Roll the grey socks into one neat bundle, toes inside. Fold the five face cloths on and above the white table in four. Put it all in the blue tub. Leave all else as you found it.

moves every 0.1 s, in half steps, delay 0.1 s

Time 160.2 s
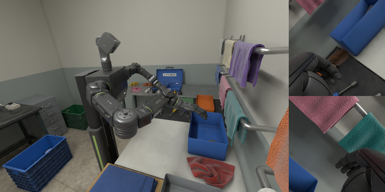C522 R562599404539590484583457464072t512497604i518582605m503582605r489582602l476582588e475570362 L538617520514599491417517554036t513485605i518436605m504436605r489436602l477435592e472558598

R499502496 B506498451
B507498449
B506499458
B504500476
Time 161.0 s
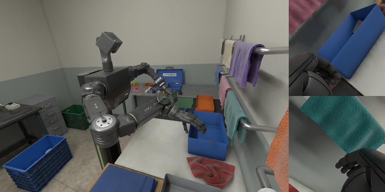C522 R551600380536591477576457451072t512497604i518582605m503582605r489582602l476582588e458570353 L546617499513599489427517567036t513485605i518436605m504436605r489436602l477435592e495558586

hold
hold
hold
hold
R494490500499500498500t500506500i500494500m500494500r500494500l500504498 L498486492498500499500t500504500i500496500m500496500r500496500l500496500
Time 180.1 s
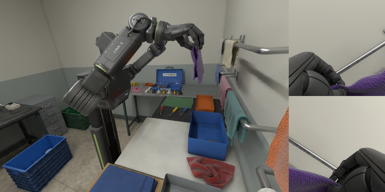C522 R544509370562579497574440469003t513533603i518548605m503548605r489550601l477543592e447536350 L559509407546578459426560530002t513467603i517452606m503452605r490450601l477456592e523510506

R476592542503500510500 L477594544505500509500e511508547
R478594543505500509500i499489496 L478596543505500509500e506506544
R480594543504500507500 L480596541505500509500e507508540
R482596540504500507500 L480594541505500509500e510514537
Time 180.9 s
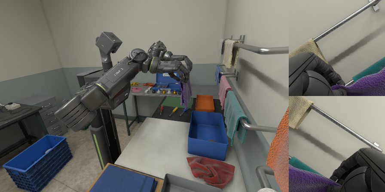C522 R537540383555583500579448467003t512532603i517548605m503548605r489550601l477543592e441546346 L552540420539584462421552532002t513467603i517452606m503452605r490450601l477456592e527514521

R486598539504498507500m500496499 L486600539503500510500e521540523
R487600537504500507500 L485598537503500510500e520542521
R487598537504500507500i499489496 L487600537505500509500e521544517
R487600537502500508500 L489600536504500507500e521544515
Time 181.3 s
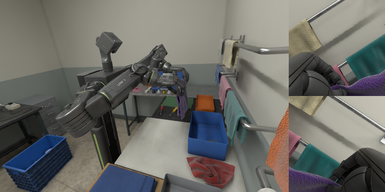C522 R535556389552586502581452467003t513532604i518548605m503548605r489550601l477543592e441552345 L550556426536586463419548533002t513467603i517452606m503453605r490450601l477456592e530520525

R489600536502500508500m500496498 L488600534504500507500e520546513
R488600534502500508500i499489496l500499500 L488600534504500507500e520550511
R488600532502500508500 L488600532504500507500e519552509
R488598532502500508500m501496498 L488600532e519556509
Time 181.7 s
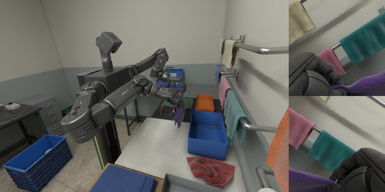C522 R533572394548588503583456466002t512532604i518547606m503547605r489550601l477543592e442558345 L548572431532588465417544534002t513467603i517453606m503453605r490450601l477456592e533527527

R490600532 L487600530502500506500e517556508
R489600530503500505500 L489600528e516556504
R489600528t502516494 L489602528502500506500e514556505
R489602528503498503500 L489602528e513560503
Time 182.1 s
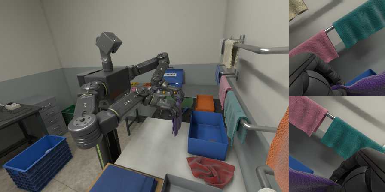C522 R532589399545589504584459465002t512532604i517547606m504547605r489550601l477542592e444565346 L547589436530589466416541534002t513467603i517453606m503453605r490450601l477456592e536536528

R491602527501498504500 L489602528503500503500e512566505
R492598525501500504500 L490598525503500503500e510574506
R492592523501500504500i500488496 L492592523e508568506
R493580519 L493580519501500504500
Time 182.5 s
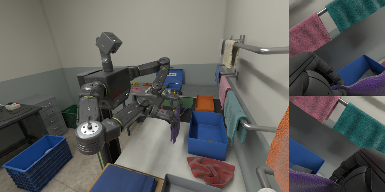C522 R531605403543590505585461465002t512532604i517547606m504547605r489550601l477542592e445573348 L545605440528590467415539535002t513467603i517453606m503453605r490450601l477456592e538546529

R493566514m500495499 L494564516
R495546512501500502500 L495546512
Rt502517493
Rm500495498l500499499
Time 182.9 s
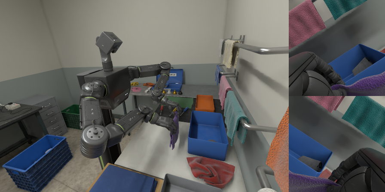C522 R530617405542591505586462465002t513531604i519546606m504547605r489550601l477542592e446579350 L545617443526591467414538535002t513467603i517453606m503453605r490450601l477456592e538555530

Rt502518493i498488495
L498500501
hold
hold
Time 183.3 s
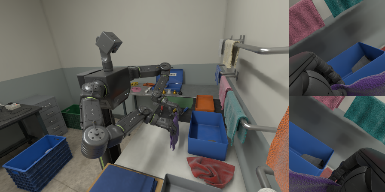C522 R530618406542591505586463465002t513531604i518546606m504547605r489550601l477541591e446580351 L544618443526591467414538535002t513467603i517453606m503453605r490450601l477456592e538556530

hold
Rl500501501
R498498499 L499498498
hold
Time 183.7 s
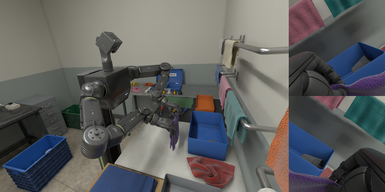C522 R530618406542591505586463465002t513532604i518546606m504547605r489550601l477541591e446580351 L545618443526591467414537535002t513467603i517453606m503453605r490450601l477456592e538556530

Rl500499500 L499498498
hold
hold
hold
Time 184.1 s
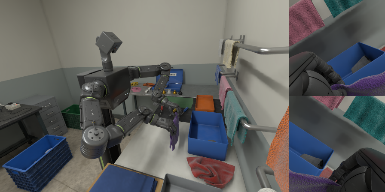C522 R530618405542591505586463465002t513532604i518546606m504547605r489550601l477541592e446580350 L545618443526591467414537535002t513467603i517453606m503453605r490450601l477456592e538556529

R496506501499500498500 L498506501
R496514501 L497514503499500498500
R494524500499500496500 L497524503499500496500
R494532500498500494500 L495532505498500494500
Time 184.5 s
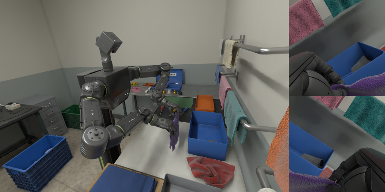C522 R529619405542591505586462465002t513532604i518546606m504547605r489550601l477541592e446581350 L545619443526591467414538535002t513467603i517453606m503453605r490450601l477456592e538556529

R490540501498500494500 L492540508498500494500e500530492
R488546501497500495500 L490546509497500495500
R485548504497500495500 L486548508497500495500e497546497
R483546507496500493500 L484546509497500495500e491562505
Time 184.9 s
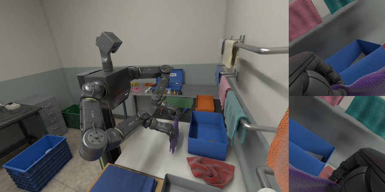C522 R529625405545589504585460465002t513532604i518546606m504547605r489550601l477541592e444584351 L544625443529590466415540535002t513467603i517453606m503453605r490450601l477456592e538561528

R480546510 L480546510497500495500e487570514
R476544511498500494500 L476544513498500494500e484570519
R472544512498500494500 L473544514498500492500e479574516
R468542513498500492500 L469542515498500492500e478570518
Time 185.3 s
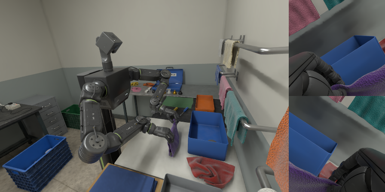C522 R526633406547588503583456466002t513532604i518547606m503547605r489550601l477541592e442589353 L541633445532588465417543534002t513467603i517453606m503453605r490450601l477456592e537571530

R467542515 L466542513496500493500e473574522
R465540516498500494500 L465540516497500495500e465578530
R465538516497500495500 L465538516497500495500e456584537
R463536516497500495500 L463536516498500494500e450582538
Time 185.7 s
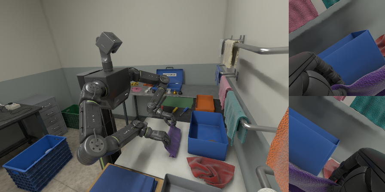C522 R521639408550586502582453466002t513532604i518547606m503547605r489550601l477541592e439593354 L537639447535586464418547533002t513467603i517453606m503453605r490450601l477456592e533583533

R461534517495500495500 L463534516500500494500e445580535
R461530517 L461532517500498494500e443574534
R459530517495502497500e471532516 L459530517500498494500e442568530
R457528518495502497500e462538521 L457528518500498494500e441562528
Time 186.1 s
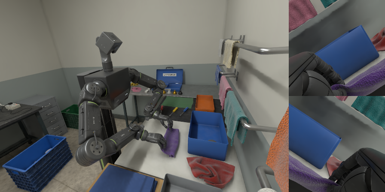C522 R515645411553585500580450467002t513532604i518547606m503547605r489550601l477541592e436597356 L531645449537585464420549533002t513467603i517453606m503453605r490450601l477456592e524596539

R455528518495502495500e454542523 L456528520500498494500e441556526
R455526518e452540523 L456526520500498494500e443552526
R455524518495502497500e453538525 L455524518500498494500e440548524
R456522520495504497500e453536527 L455522518502498493500e440544522
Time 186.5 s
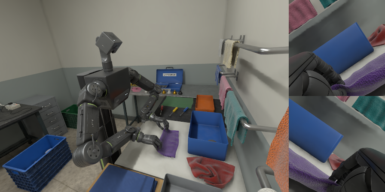C522 R509650413554584497579448468002t513532604i518547606m503547606r489550601l477541592e430603359 L524650452541584464421552533002t513467603i517452606m503453605r490450601l477456592e515606543

R457520518495504497500e453532527 L457520518e441540520
R459518517496504499500e455528527 L461516517503498495500e446534516
R467514515496502499500e461522523 L466514513e456526512
R474510511e470516518 L473510509501498498500e465520509
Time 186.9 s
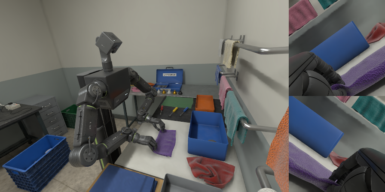C522 R502653416555583494578446468002t513532604i518547606m503547606r489550601l477541592e422609363 L518653455543583466422554532002t513467603i517452606m503452605r490450601l477456592e506612547

R483506507m500494497e480510512 L483506507
hold
hold
hold
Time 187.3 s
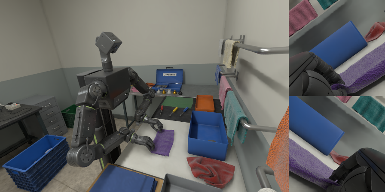C522 R499654417555583493578446468002t513532604i518547606m503547605r489550601l477541592e418611365 L514654456545583467423554532002t513467603i517452606m503452605r490450601l477456592e501615548

hold
Rt502514494i499491496m501497498r500501500l499502500 L498498501t501489496i500509497m500502499r500498501l499498501
R498496501t501501499i499503499m500506500r500508501l497510502e491504505 L496496501t500505501i501494501m500490501r499488502l497487503e488504503
Rt500485501i500516500m500514500r500514501l498521501e486506508 Lt500523502i501478501m500479501r500482502l498474501e483506507
R497494503t500479501i500519500m500517500l500523500 L496494501t499529501i500477500m500476500r500480500l500473499
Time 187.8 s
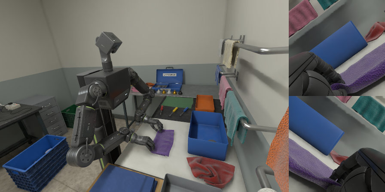C522 R499654417555583493578446468005t513532604i518549606m503550605r489555602l475547593e418611366 L514654456545583467422554532007t513469604i518450606m503447606r490443603l475448594e501615548

Rt500479500i500517499m500515499r500511500e484506509 L497494503t500525500i500478498m500482499l502481497e481506507
R495494503t500489500i500508499m500509500l501509499 L497494503m500490499r500491499l502490497e480508510
R494494502501500502500m500504500l501505499e482506509 L495498503501500504500t500512499i500495499e478508510
R492494502502500506500t500497500e481504507 L493498504503500505500t499512499r500497500e480506510
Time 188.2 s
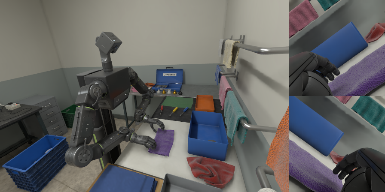C522 R498653418555583493578446468042t513512604i518567605m503567605r489568602l476567592e415612367 L514653456544583467422554532053t513491605i518425605m503425605r490426602l477425592e498616550

R491494505502500508500e481502507 L489496505504500507500t499511499e482504509
R487494506503500510500t500499500e483502507 L487496506504500507500t499511499e482504509
R489492505505500509500e485502506 L487494506503500510500e482504509
R491490505505500509500t500501500e486502504 L491494505505500509500e484504509
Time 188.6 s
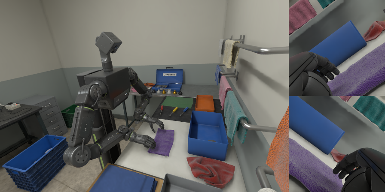C522 R497653418551586494580450467045t513510605i518567605m503568605r489568602l477570592e412612368 L513652456541586468420550533061t512499604i518425605m503425605r490424602l477424591e495617551

R494486502503498512500 L495488503507506511500e487500512
R496484499502496514500 L499484502509512512500t500498500e490494517
R499476498502494516500 L501476504509516512500t501495501e492490523
R499470496502492516500 L502470506509518512500t501494501e498486523
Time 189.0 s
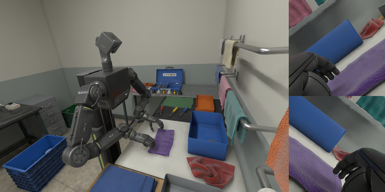C522 R496651418546589496584456467044t513511604i518567605m503568605r489568602l477570592e411612367 L512651457534589471419544538065t512502604i518425605m503425605r490424602l477424591e493617553

R499464496502490516500 L502464506509518512500e510482520
R497462495502490516500 L504462507509518512500t500498500
R497472497 L503470503506514509500
R498484499
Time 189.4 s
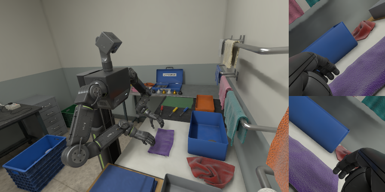C522 R496646418538593500589464471044t513511604i518567605m503568605r489568602l477570592e413608364 L512646458525593473420536548060t513497604i518425605m503425605r490424602l477424591e494614556

hold
hold
hold
hold
R501498496 L499496498502506499500
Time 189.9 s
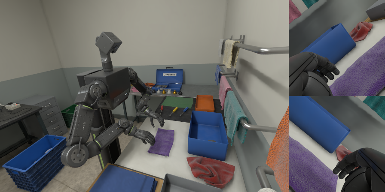C522 R495645417536593500590465472044t513511604i518567605m503568605r489568602l477570592e413607363 L512644458523593473421534550060t513497604i518425605m503425605r490424602l477424591e496613557

R505498488 L503492495504512501500
R509496479499500498500 L508488492506520500500
R513494470 L511484487509528502500
R514488461499500496500 L514484482511536501500
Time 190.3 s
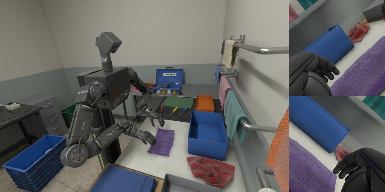C522 R496644416536593500589465472044t513511604i518567605m503568605r489568602l477570592e413606362 L513643457522594473423533555060t513497604i518425605m503425605r490424602l477424591e498611557

R517484454 L513482480513540503500
R520478451499500496500 L515482477513544503500
R523474446499500496500 L513482478513544503500
R524472444497500495500 L512482476513546503500
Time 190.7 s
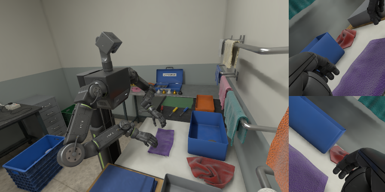C522 R499642409538593500589464472044t513511604i518567605m503568605r489568602l477570592e413601358 L515641454515596476436528572060t513497604i518425605m503425605r490424602l477424591e505606557

R526468443 L512484476513546503500
R528466441498500494500 L512488476513544503500
R527464439 L510490477513544503500
R529462438498500494500 L508492475513544503500
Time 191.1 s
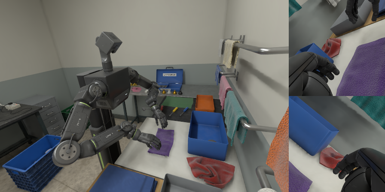C522 R504638400540592499588461473044t513511604i518567605m503568605r489568602l477570592e412595354 L517639450508598481457521588060t513497604i518425605m503425605r490424602l477424591e514599554

R528460436498500494500 L506494476513544503500e551454468
R530456436497500490500 L506494476511544501500
R532452433498500486500 L504496476508542500500
R533446431498502484500 L504498476506540500500
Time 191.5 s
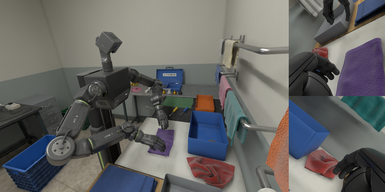C522 R509632389543590498587458473044t513511604i518567605m503568605r489568602l477570592e411587350 L518638446503599487479514597060t513497604i518425605m503425605r490424602l477424591e522593549

R533438429500500484500 L503502474506540500500
R536432426500500484500 L501504475506540500500
R537426422499500482500 L501506473506540500500
R538420419497500482500 L499506473506540498500
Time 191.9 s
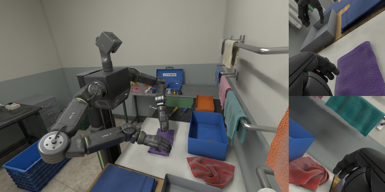C522 R515622378550586498583451473044t513511604i518567605m503568605r489568602l477570592e409580348 L519639442501600490502510600060t513497604i518425605m503425605r490424602l477424591e527588543

R539416421497500482500 L499508473506540498500
R539416423498500484500 L498510476506538498500
R537420428498502486500 L496510476506534500500
R529432440499502488500 L495508481504528499500
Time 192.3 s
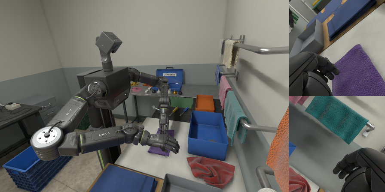C522 R522610365558581497578443474044t513511604i518567605m503568605r489568602l477570592e408573346 L519640438499600494524506597060t513497604i518425605m503425605r490424602l477424591e531585535

R523446454499500490500 L496506486504522499500
R514466474 L496504493502514499500
R507482488499500496500
hold
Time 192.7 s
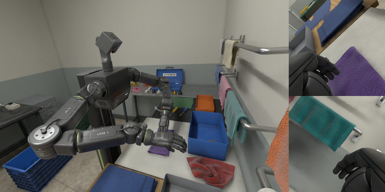C522 R526600356562578497575439474044t513511604i518567605m503568605r489568602l477570592e409571345 L518642435499600496537504593060t513497604i518425605m503425605r490424602l477424591e533584530

hold
R499498502
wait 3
L501500504
hold
hold
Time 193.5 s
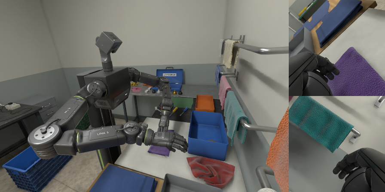C522 R527600355563578496574438474044t513511604i518567605m503568605r489568602l477570592e409571345 L518642435499600497538504592060t513497604i518425605m503425605r490424602l477424591e533584530

hold
L497508503
L496520501502498499500
L494534500502496499500
